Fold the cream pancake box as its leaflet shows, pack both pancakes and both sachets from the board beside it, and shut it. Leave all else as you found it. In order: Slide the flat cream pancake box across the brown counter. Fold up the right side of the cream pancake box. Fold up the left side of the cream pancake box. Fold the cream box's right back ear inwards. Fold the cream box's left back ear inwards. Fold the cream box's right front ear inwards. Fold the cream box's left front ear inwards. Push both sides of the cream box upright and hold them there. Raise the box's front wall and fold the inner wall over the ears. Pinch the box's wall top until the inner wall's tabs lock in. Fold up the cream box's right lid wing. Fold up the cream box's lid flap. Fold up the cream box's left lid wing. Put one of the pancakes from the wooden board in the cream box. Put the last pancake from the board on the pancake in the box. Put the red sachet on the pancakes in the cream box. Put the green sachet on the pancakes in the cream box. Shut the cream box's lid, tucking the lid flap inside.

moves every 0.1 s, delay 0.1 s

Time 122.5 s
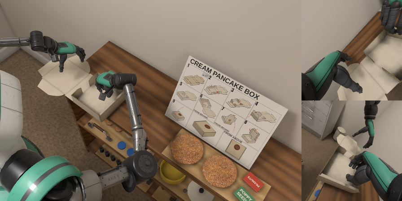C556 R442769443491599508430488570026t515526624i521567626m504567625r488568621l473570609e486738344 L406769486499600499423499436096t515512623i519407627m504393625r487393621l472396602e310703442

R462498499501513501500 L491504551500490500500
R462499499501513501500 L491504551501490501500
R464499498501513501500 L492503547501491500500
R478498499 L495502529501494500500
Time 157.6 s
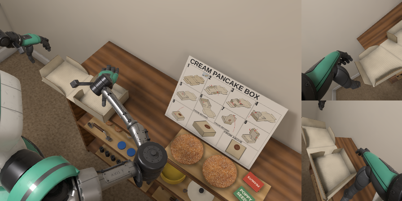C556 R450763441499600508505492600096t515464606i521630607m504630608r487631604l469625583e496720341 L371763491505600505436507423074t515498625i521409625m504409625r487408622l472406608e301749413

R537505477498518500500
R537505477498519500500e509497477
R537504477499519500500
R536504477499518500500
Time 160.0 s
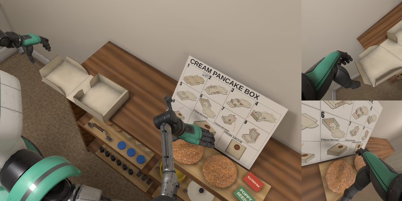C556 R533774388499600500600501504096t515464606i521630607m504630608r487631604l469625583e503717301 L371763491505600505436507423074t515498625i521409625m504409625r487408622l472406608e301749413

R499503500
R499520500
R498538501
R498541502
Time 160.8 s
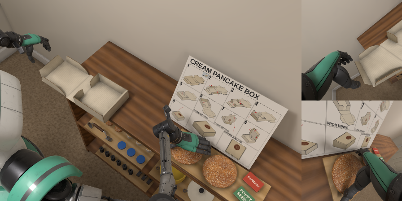C556 R532794389499600500600501504096t515464606i521630607m504630608r487631604l469625583e501724304 L371763491505600505436507423074t515498625i521409625m504409625r487408622l472406608e301749413

hold
hold
R500500500
Rt500503503i500497503m500498503r500497503l501498503
R500498500t500508507i500491507m500492507r500491507l502493508
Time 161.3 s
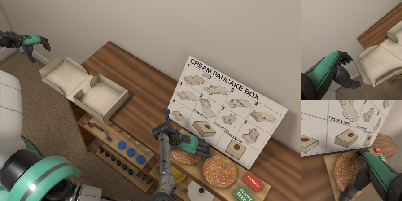C556 R532795389499600500600501504096t515464606i521630607m504630608r487631605l469625583e502724304 L371763491505600505436507423074t515498625i521409625m504409625r487408622l472406608e301749413

R500496500t500512510i500487510m500488510r500487510l503491510
R500496500t500510508i500487509m500487509r500488509l502490510
R500497499t500508505i500488508m500487509r500488508l501490509
R500498499t500505503i500488507m500486508r500488507l500489509
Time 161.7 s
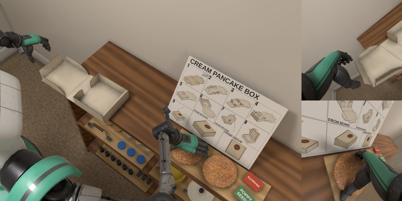C556 R532794389500600501600500504096t515475616i521616618m504620618r488617616l472614595e502723304 L371763491505600505436507423074t515498625i521409625m504409625r487408622l472406608e301749413

R499499500t500505502i500488506m500485506r500488505l500490507
R498499500t500505503i500487504m500483504r500488502l500490506
R498499500t500507504i500489502m500484502r500489501l500491505
R498498500t500509504i500502499m500488501r500488500l500493503
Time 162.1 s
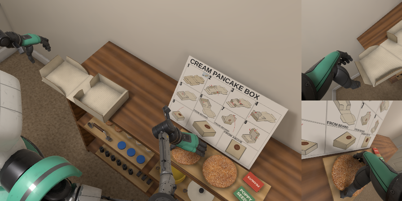C556 R533792389501600500600499504096t515481619i521603624m504606624r488602621l472601604e502723304 L371763491505600505436507423074t515498625i521409625m504409625r487408622l472406608e301749413

R498496500t500511504i500506499m500489501r500487500l501492504
R498495500t500513503m500487501r500488500l501492503
R500494500t500510502i500502499m500487500r500487500l500490502
R500494500t500511501m500488500r500488500l500487501
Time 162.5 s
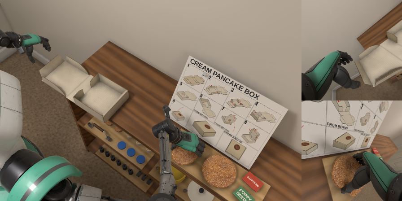C556 R532790388500600500600500504093t515492624i521608623m504591625r488587621l473590609e502722303 L371763491505600505436507423074t515498625i521409625m504409625r487408622l472406608e301749413

R500494500t500513501m500488500r500488500l500488500
R500495500t500513500m501500500r500488500l500489500
R500495500t500513500m500504500r500488500l500488500
R500495500t500512500r500488500l500488500
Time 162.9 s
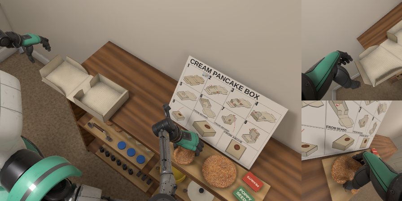C556 R532788388499600500600500504075t515503624i521605624m504581626r488573622l472576609e502722303 L371763491505600505436507423074t515498625i521409625m504409625r487408622l472406608e301749413

R500495500t500512500r500495500l500493500
R500495500t500511500r500494500l500495500
R500495500t500511500l500497500
R500495500t501510500
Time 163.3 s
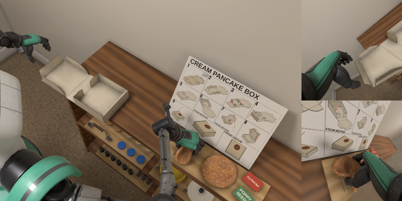C556 R532786389499600500600501504064t514517624i521605624m504586625r487564622l472564609e502721303 L371763491505600505436507423074t515498625i521409625m504409625r487408622l472406608e301749413

R500496500t501510500
R500496500t500511500
R500496500t500501499i500497501m500498500r500520501l499518502
R500497500t501507497i500492502m500494499r500526500l500527500
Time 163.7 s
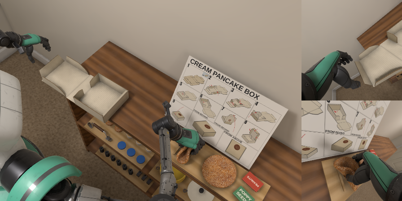C556 R532784389500600500600500504051t515529625i521605625m504586625r487562622l472563610e502720302 L371763491505600505436507423074t515498625i521409625m504409625r487408622l472406608e301749413

R500497500t501512495i500489502m500492499l501521498
Rt501514496i500492501
R500498500t501509498r500502499
Ri500501499
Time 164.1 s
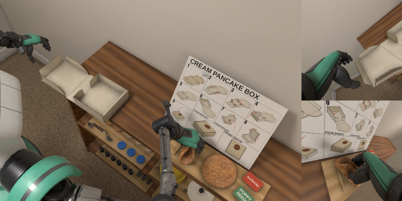C556 R532783389500600500600500504028t516540620i520588628m504579625r487587622l472588609e502720302 L371763491505600505436507423074t515498625i521409625m504409625r487408622l472406608e301749413

R500498500i500502499m500498500r500499500
Ri500503499l500499500
R500498500i500503499
Ri500503499
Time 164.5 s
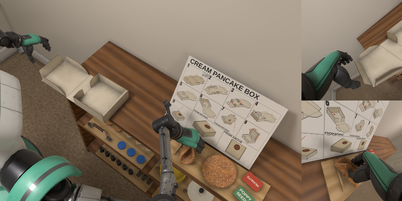C556 R532783389500600500600500504024t516542620i520586629m504577625r487586622l473587609e503720302 L371763491505600505436507423074t515498625i521409625m504409625r487408622l472406608e301749413

R500498500i500504499
R500498500
R500497500
R500493500500499500500
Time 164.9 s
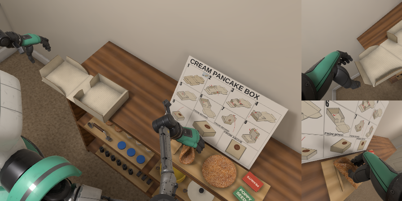C556 R532782389500600500600500504024t516542620i520585629m504577625r487586622l472587609e503720302 L371763491505600505436507423074t515498625i521409625m504409625r487408622l472406608e301749413

R500488500
R499481499500498500500
R498474500500497500500t500501500
R494465503500495500500i501504499r500499500
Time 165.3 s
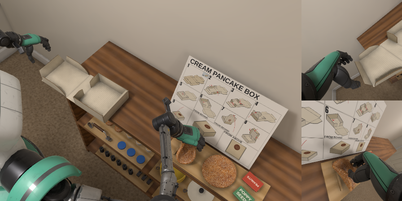C556 R532776389500600500600500507023t517543620i520585629m504577625r487586622l472587609e503718301 L371763491505600505436507423074t515498625i521409625m504409625r487408622l472406608e301749413

R488461508500493500500i501504499e503487501
R475471516500489500500t498490504i501514496m500496500r500495500l500494500e503490507
R464484523499486500500i500509496m500490500r500490500l500488500
R457493527499485500500i500505497m500489501r500488500l500487500
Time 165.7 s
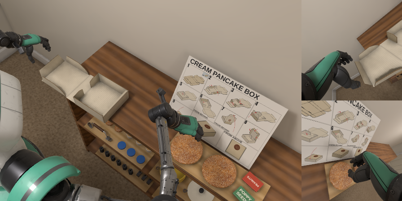C556 R524762394500600500598500520029t516538623i521591628m504574625r487582622l473583609e504714303 L371763491505600505436507423074t515498625i521409625m504409625r487408622l472406608e301749413

R456497528500485500500t500498501i500498498m500489501r500488500l500487500
R456499528500486501500i500493499m500495500r500487500l500487500
R469500519500490501500i500490499m500495499r500488500l500493500
R488500507i500489500m500497500r500494500l500495500
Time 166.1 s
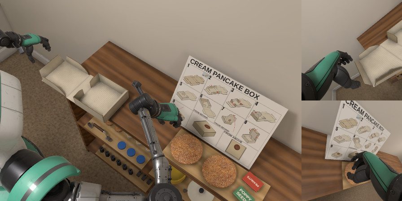C556 R506761406500600500592500540026t515534624i521587626m504563625r487566622l472566609e504717312 L371763491505600505436507423074t515498625i521409625m504409625r487408622l472406608e301749413

R499500500i500488500r500496499
Ri500488500m500499500
R500500500500500500500i500488500r500499500
Ri500488500
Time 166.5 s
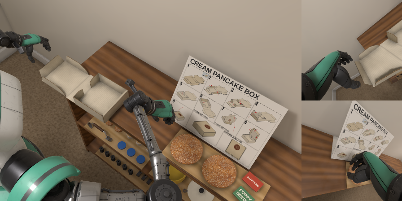C556 R505761406500600500591501542018t515534624i521574625m504560626r487560621l472563609e504717312 L371763491505600505436507423074t515498625i521409625m504409625r487408622l472406608e301749413

Ri500494500
Rt501508498i500499499m500498499
R504501497500501500500t500501500i500508500m500505501r500506501l499506501
R510504493500504500500t499469502i500532498m500533500r499533500l496529498
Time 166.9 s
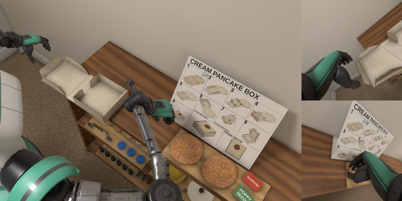C556 R505761406500600500591500542009t516538624i521565625m504559625r487561622l472563609e504717312 L371763491505600505436507423074t515498625i521409625m504409625r487408622l472406608e301749413

R515507490500506500500t497439493i500553489m500556492r500556491l496553483
R516507489500507500500t499435482i500550484m500557484r501558482l498546479
R516507490500507500500l498530479
R516507490500506500500t501482488i500514491l502512489
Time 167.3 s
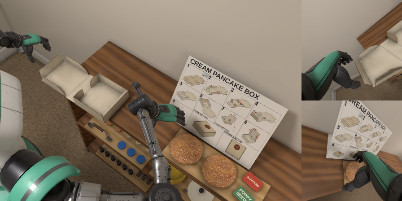C556 R511764402499600500594501533096t514474615i521621613m504619615r487622611l468616593e504717309 L371763491505600505436507423074t515498625i521409625m504409625r487408622l472406608e301749413

R516507490500506500500t501495494m500507495r500505496l502505494
R516507489500507499500l502502497
R516507489500507499500
R516507490500506500500i500501499
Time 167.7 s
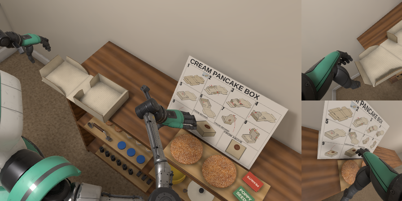C556 R518767398500600500597500524096t515464606i521629608m504630608r488631604l470622587e503718305 L371763491505600505436507423074t515498625i521409625m504409625r487408622l472406608e301749413

R516507490500506500500
R516507490500507500500
R516507490500507500500
R516507489500506500500
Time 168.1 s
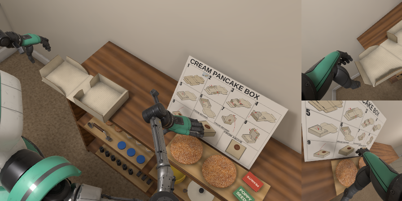C556 R524770394500600500599500516096t515464606i521630607m504630608r488631604l470623586e503718304 L371763491505600505436507423074t515498625i521409625m504409625r487408622l472406608e301749413

R516507490500506500500e500497495
R515507490500506499500
R512505492500505499500
hold
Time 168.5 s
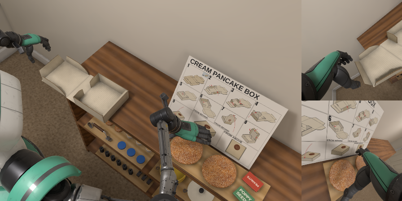C556 R531774389500600500600500506096t515464606i521630607m504630608r488631604l470623586e503718302 L371763491505600505436507423074t515498625i521409625m504409625r487408622l472406608e301749413

hold
hold
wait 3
R499499500
hold
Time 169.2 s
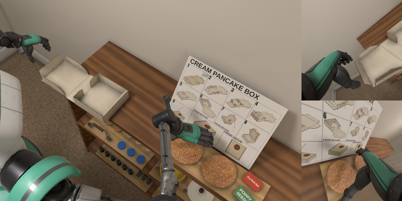C556 R532774388500600500600500504096t515464606i521630607m504630608r488631604l470623586e503718301 L371763491505600505436507423074t515498625i521409625m504409625r487408622l472406608e301749413

hold
hold
R500518500
R500535500
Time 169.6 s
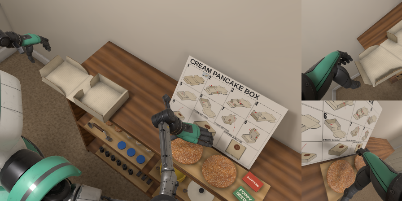C556 R532776389500600500600500504096t515464606i521630607m504630608r488631604l470623586e503719302 L371763491505600505436507423074t515498625i521409625m504409625r487408622l472406608e301749413

R499539501
R499532501
R499526500
R499520500
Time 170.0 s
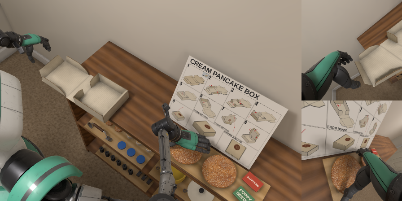C556 R532791389500600500600500505096t515464606i521630607m504630608r488631604l470623586e502724304 L371763491505600505436507423074t515498625i521409625m504409625r487408622l472406608e301749413

R500516500
R500512499
R500507500e501499501
R500502500
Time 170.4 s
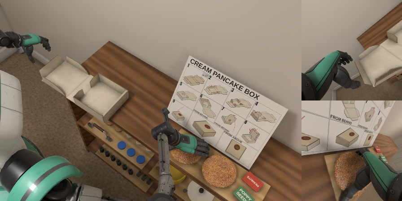C556 R532796389500600500600500504096t515464606i521630607m503631607r488631604l470623585e501725305 L371763491505600505436507423074t515498625i521409625m504409625r487408622l472406608e301749413

hold
Rt500499501m501499501
Rt500502504i500497503m501496504r500497503l501497504
R500498500t500508508i500491508m501491508r500492507l502492509
R500496500t500512509i500488510m501488510r500488510l502489511
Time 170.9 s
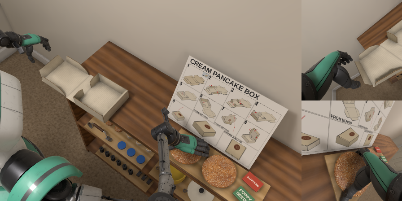C556 R532796389501600500600499504096t515464607i521628608m504631609r488629606l470621588e502725305 L371763491505600505436507423074t515498625i521409625m504409625r487408622l472406608e301750413

R500497499t500512509i500487510m500486510r500488509l501488510
R500499499t500510506i500486509m500485509r500488508l500489508
R499500499i500485508m500484509r500487507l500490506
R499500499t500507503i500483507m500484508r500488505l500491505
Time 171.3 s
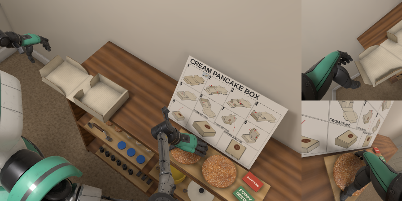C556 R532794389501600500600499504096t515475616i521615620m504621618r488614618l472604602e502724304 L371763491505600505436507423074t515498625i521409625m504409625r487408622l472406608e301750413

R498500499t500506504i500484505m500483506r500488503l500490505
R498500500t500508505m500482504r500490501l500488504
R498500500t500509504i500503499m500484502r500488500l500488502
R497499500t500511504r500488500l500488500
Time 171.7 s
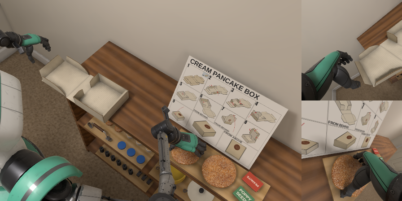C556 R532792389502600500600498504096t515482621i521602625m504609624r488599622l473588610e502724304 L371763491505600505436507423074t515498625i521409625m504409625r487408622l472406608e301750413

R497497500t500514503r500488500
R499496499m500490501r500488500l500491499
R500494499t500513501m500488501r500488500l500488500
R500494500t500514500m500487500r500488500l500487500
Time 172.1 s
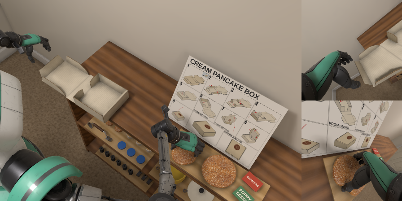C556 R532791389501600500600499504094t515494624i521608623m504597625r488587622l473577609e502723304 L371763491505600505436507423074t515498625i521409625m504409625r487408622l472406608e301750413

R500494501t500513500m500488500r500488500l500489500
R500494500t500513500m500488500r500488500l500495500
R499495500t500513500m500501500r500488500l500497500
R500495500t500512500r500488500
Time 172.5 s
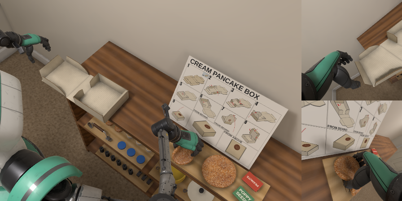C556 R532788389500600500600500504069t515510624i521608623m504580625r488571622l472564609e502723303 L371763491505600505436507423074t515498625i521409625m504409625r487408622l472406608e301750413

R500495500t500511500r500494500
R500495500t500510500r500494499
R500496500t499510500
R500496500t499510500
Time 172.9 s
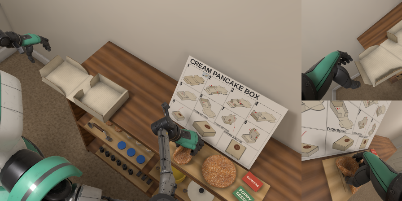C556 R532786389500600500600500505061t516522624i521608623m504587625r487563622l472562609e502722303 L371763491505600505436507423074t515498625i521409625m504409625r487408622l472406608e301750413

R500496500t500510500
R500496500t500501499i500497502m500497500r500527501l500526500
R500497500t501507497i500492503m500494499r500529500l500529499
R500497500t501512495i500488503m500492499l501522498
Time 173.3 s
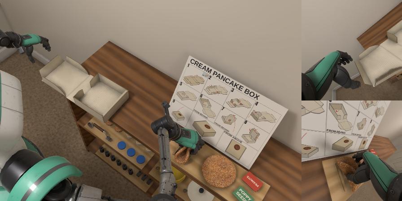C556 R531785389500600500600500504052t515529624i521607624m504586625r487576623l471578611e502722303 L371763491505600505436507423074t515498625i521409625m504409625r487408622l472406608e301750413

Rt501513496r500507499
R500498499i500496501r500501500l500501500
Rm500498500r500499500l500499501
R500498500t500502500i500501500m500498500r500498500
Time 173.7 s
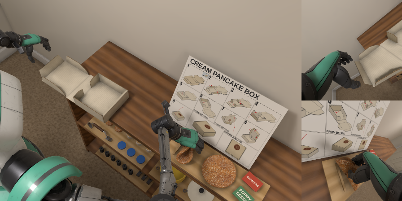C556 R532784389500600500600500504030t516541620i520593628m504580625r487589622l472591608e502721303 L371763491505600505436507423074t515498625i521409625m504409625r487408622l472406608e301750413

Rt500502500
R500498500m500498500l500499500
Ri500499500r500499500
R500498500
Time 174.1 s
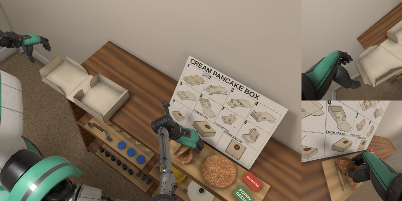C556 R532784389500600500600500505028t516543620i521593628m504578625r487588622l473587610e503721303 L371763491505600505436507423074t515498625i521409625m504409625r487408622l472406608e301750413

Rt500502500l499502499
R500497500m500498500r500499500
R500493500t500502499i500499500
R500488500500499500500t500503499m500498500r500498500l499502499
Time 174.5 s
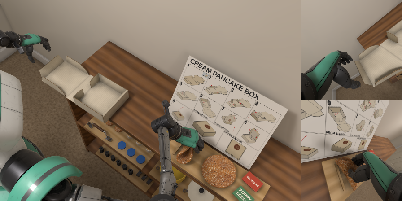C556 R532783389500600500600500505026t516544620i520592628m504577625r487587622l473585610e503721302 L371763491505600505436507423074t515498625i521409625m504409625r487408622l472406608e301750413

R500481500500498500500i500499500m500498500
R499473500500497500500
R495463503500496500500i500499500r500499500l499503499
R489459506500495500500t500501500m500499500r500499500l499502498e503485500
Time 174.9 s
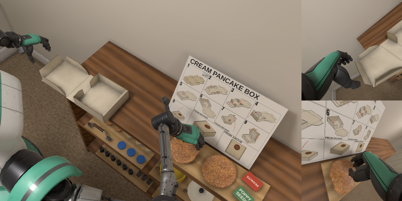C556 R531775389500600500600500507021t516547619i520591628m504575625r487585622l473583611e503719301 L371763491505600505436507423074t515498625i521409625m504409625r487408622l472406608e301750413

R477468515500490500500t499486505i501508498r500498500l499505498
R465481522500485501500t499487505i501503498m500493501r500493500l500499499
R458492527500484501500i500497498m500489501r500488500l500492500
R456496528500485500500i500492499m500488500r500488500l500488500
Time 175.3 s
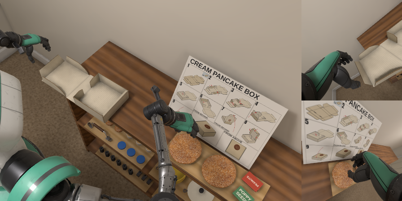C556 R520761396500600500597500524032t515536624i521594626m504571626r487580622l473585609e504715305 L371763491505600505436507423074t515498625i521409625m504409625r487408622l472406608e301750413

R455499528500486500500i500491499m500494499r500488500l500490500
R465500521500489500500i500489500m500496500r500487500l500490500
R484500510i500488500r500494500l500489500
Ri500488500m500498500r500495500l500493500
